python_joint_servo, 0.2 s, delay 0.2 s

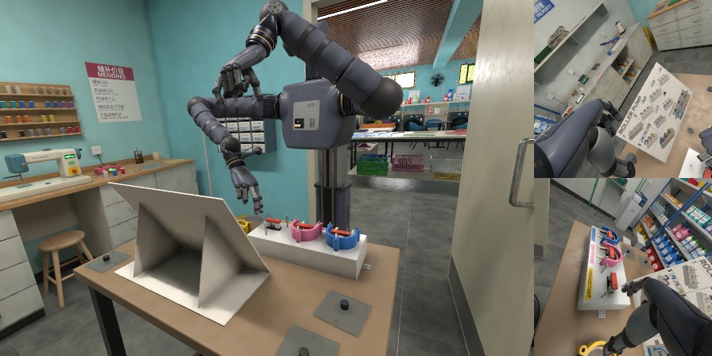R joints 96 32 -122 112 69 -25 21, 449 -18 124, 1 1 -100, 35 94 1, 93, tips 15 -7 124, 24 101 126, 6 101 125, -10 41 66, -21 39 59. L joints 85 27 -47 97 63 -102 35, 572 101 440, 0 0 -100, -94 34 0, 41, tips 15 -8 117, 15 -85 119, 6 -43 74, -10 -40 66, -21 -39 59. Torso joints 809. Base. Camera 994 553 415, -72 -65 -25, -65 75 -7
right.servo_j([1.671, 0.565, -2.123, 1.953, 1.201, -0.443, 0.371])
right.gripper.move(0.093)
right.move_thumb(0.015, -0.007, 0.124)
right.move_index(0.024, 0.101, 0.126)
right.move_middle(0.006, 0.101, 0.125)
right.move_ring(-0.010, 0.041, 0.066)
right.move_little(-0.021, 0.039, 0.059)
left.servo_j([1.479, 0.470, -0.829, 1.686, 1.091, -1.784, 0.613])
left.gripper.move(0.041)
left.move_thumb(0.015, -0.008, 0.117)
left.move_index(0.015, -0.085, 0.119)
left.move_middle(0.006, -0.043, 0.074)
left.move_ring(-0.010, -0.040, 0.066)
left.move_little(-0.021, -0.039, 0.059)
torso.move(0.809)
base.move(0.000, 0.000, 0.000)

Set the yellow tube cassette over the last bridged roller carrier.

right.servo_j([1.551, 0.771, -2.108, 1.980, 0.971, -0.470, 0.523])
right.move_index(0.023, 0.101, 0.126)
right.move_middle(0.007, 0.101, 0.125)
left.servo_j([1.479, 0.471, -0.828, 1.685, 1.092, -1.784, 0.611])
left.move_middle(0.006, -0.044, 0.073)
